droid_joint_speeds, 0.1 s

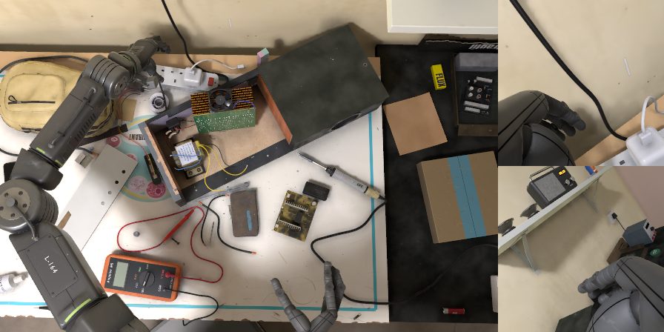R joints 148 9 -113 138 -145 68 38, 383 127 392, 36 91 -18, 93 -37 -2, 76, tips 13 -6 104, 18 81 107, 3 85 105, -10 85 102, -24 85 88. L joints -45 82 41 74 85 -42 28, 447 674 110, 23 -20 -95, -72 -69 -3, 58, tips 13 -6 106, 18 -76 106, 3 -79 105, -10 -79 102, -24 -81 89. Torso joints 631. Camera 332 201 1191, 11 15 -98, 79 -62 0

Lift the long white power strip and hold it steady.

[-0.79, -0.21, -0.07, -0.52, -0.77, -0.51, -0.30, 0.06, 0.000, 0.000, 0.000, 0.000, 0.000, 0.000, 0.000, 0.000, 0.000, 0.000, 0.000, 0.000, 0.000, 0.000, 0.000, -0.33, 0.46, -0.61, -0.19, 0.65, 0.76, 0.03, 0.44, -0.019, 0.323, 0.024, 0.000, -0.160, -0.016, 0.000, -0.063, 0.000, 0.000, 0.000, 0.000, 0.000, 0.000, 0.000, -0.003]
